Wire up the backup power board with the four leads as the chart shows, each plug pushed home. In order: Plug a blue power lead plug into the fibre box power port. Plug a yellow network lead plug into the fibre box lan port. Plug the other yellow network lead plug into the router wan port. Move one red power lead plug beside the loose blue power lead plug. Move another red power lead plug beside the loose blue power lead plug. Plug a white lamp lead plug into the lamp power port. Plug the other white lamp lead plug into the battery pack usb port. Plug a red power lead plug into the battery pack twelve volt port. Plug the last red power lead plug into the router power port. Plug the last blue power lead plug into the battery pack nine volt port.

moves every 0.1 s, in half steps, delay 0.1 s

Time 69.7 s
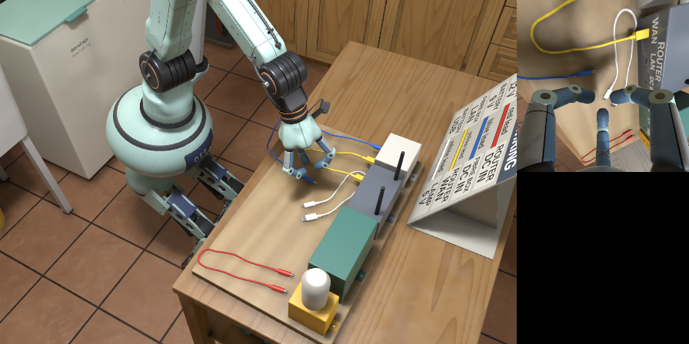C549 R517717434524596483524478405025t500479633i518510632m483510632e454623508

R408502420508498501500
R408508420506496498500
R408512420506496495500
R409518421504496492500
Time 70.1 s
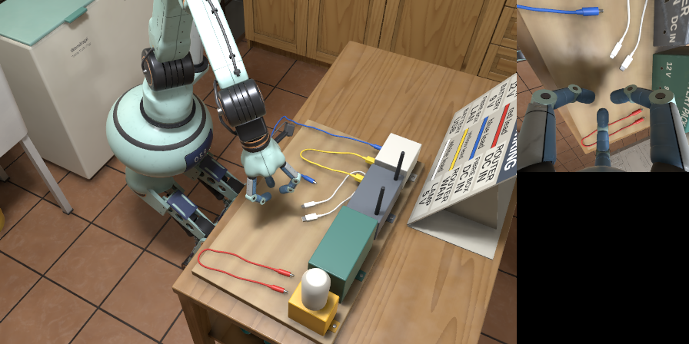C549 R496717417524597490526484405025t500479633i518510632m483510632e453625500

R409524421501496489500
R413532426500498490500
R420542431497498492500
R446544451
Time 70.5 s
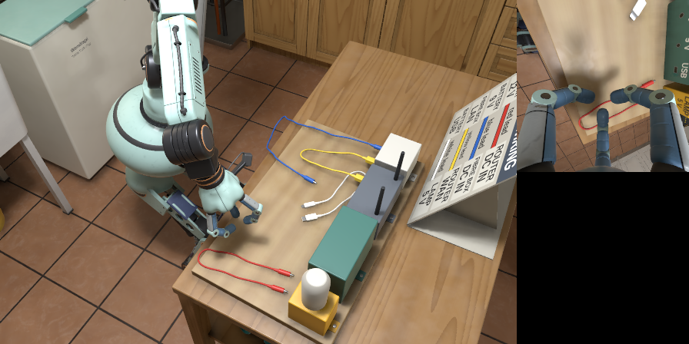C549 R476722400531595494528484405025t500479633i518510632m483510632e450630485

R472538474499500498500
R490522490
hold
hold
